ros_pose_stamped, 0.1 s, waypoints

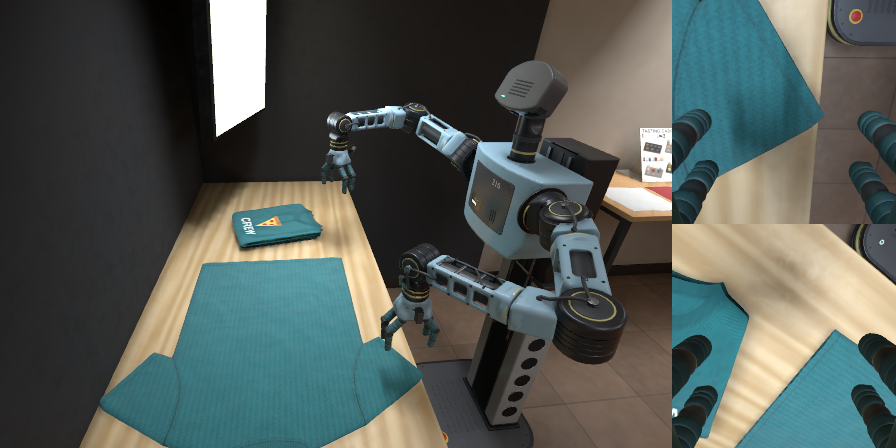R 480 -378 252, -1 0 -100, -58 81 0, 89, tips 19 -52 131, 19 53 131, -19 53 131, -19 -53 131. L 388 245 113, 0 0 -100, -100 0 0, 89, tips 19 53 131, 19 -52 131, -19 -52 131, -19 52 131. Base. Camera 665 865 778, -13 -87 -48, -99 13 4
right_pose: {position: {x: 0.4804, y: -0.3782, z: 0.2523}, orientation: {x: 0.305, y: -0.952, z: 0.001, w: 0.004}}
right_gripper: {position: 0.0888}
right_thumb: {thumb_x: 0.0186, thumb_y: -0.0517, thumb_z: 0.1310}
right_index: {index_x: 0.0186, index_y: 0.0533, index_z: 0.1311}
right_middle: {middle_x: -0.0186, middle_y: 0.0534, middle_z: 0.1311}
right_ring: {ring_x: -0.0186, ring_y: -0.0533, ring_z: 0.1311}
left_pose: {position: {x: 0.3883, y: 0.2449, z: 0.1134}, orientation: {x: 0.708, y: -0.706, z: -0.002, w: 0.000}}
left_gripper: {position: 0.0887}
left_thumb: {thumb_x: 0.0186, thumb_y: 0.0527, thumb_z: 0.1312}
left_index: {index_x: 0.0186, index_y: -0.0522, index_z: 0.1313}
left_middle: {middle_x: -0.0186, middle_y: -0.0522, middle_z: 0.1313}
left_ring: {ring_x: -0.0186, ring_y: 0.0522, ring_z: 0.1312}
base: {forward: 0.0000, left: 0.0000, turn_left: 0.000}

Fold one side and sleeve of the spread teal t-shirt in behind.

right_pose: {position: {x: 0.4840, y: -0.3486, z: 0.2155}, orientation: {x: 0.396, y: -0.918, z: -0.001, w: 0.000}}
right_gripper: {position: 0.0800}
right_thumb: {thumb_x: 0.0186, thumb_y: -0.0467, thumb_z: 0.1310}
right_index: {index_x: 0.0186, index_y: 0.0483, index_z: 0.1311}
right_middle: {middle_x: -0.0186, middle_y: 0.0485, middle_z: 0.1311}
right_ring: {ring_x: -0.0186, ring_y: -0.0483, ring_z: 0.1311}
left_pose: {position: {x: 0.3882, y: 0.2454, z: 0.1049}, orientation: {x: 0.713, y: -0.701, z: 0.002, w: 0.002}}
left_gripper: {position: 0.0816}
left_thumb: {thumb_x: 0.0186, thumb_y: 0.0481, thumb_z: 0.1312}
left_index: {index_x: 0.0186, index_y: -0.0481, index_z: 0.1314}
left_middle: {middle_x: -0.0186, middle_y: -0.0481, middle_z: 0.1314}
left_ring: {ring_x: -0.0186, ring_y: 0.0476, ring_z: 0.1313}
base: {forward: 0.0004, left: 0.0000, turn_left: 0.000}
